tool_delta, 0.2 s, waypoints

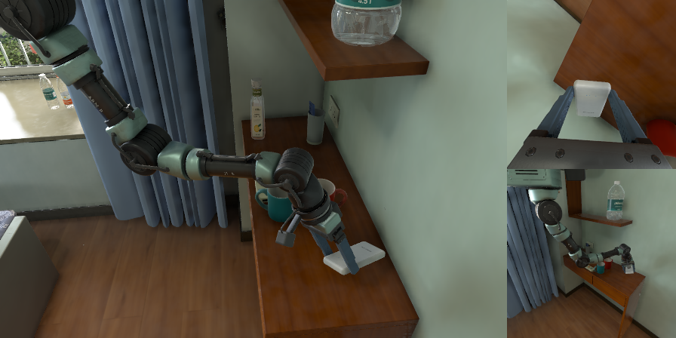R 156 600 471, 41 91 -7, -54 30 79, 61. Camera 682, -2 61 79, 100 3 0

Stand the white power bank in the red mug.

R490508481505505483490
